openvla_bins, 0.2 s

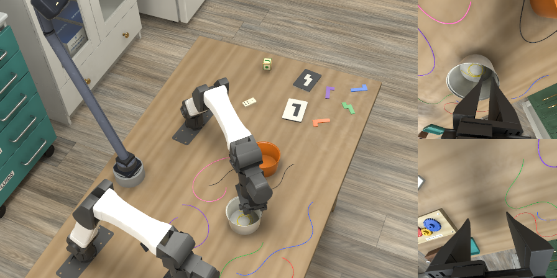R -92 391 1518, 7 64 76, 56 -66 51, 75. L 123 184 1731, 14 70 70, 97 -22 4, 18. Camera 2318, -7 -65 -76

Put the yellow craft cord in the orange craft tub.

128 128 128 128 128 128 255 128 136 131 125 143 150 62
